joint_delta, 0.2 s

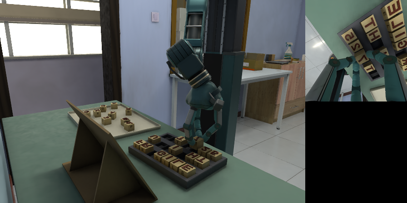R joints -29 23 82 40 -99 103, 428 272 60, 1 0 -100, 42 -91 1, 21, tips 0 -9 152, 33 19 153, -8 5 152. Torso joints 701. Base. Camera 960 600 332, -69 -68 -27, -70 71 1

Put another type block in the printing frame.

R500498479498518485485t500503499i486492496m504498498 B500500500
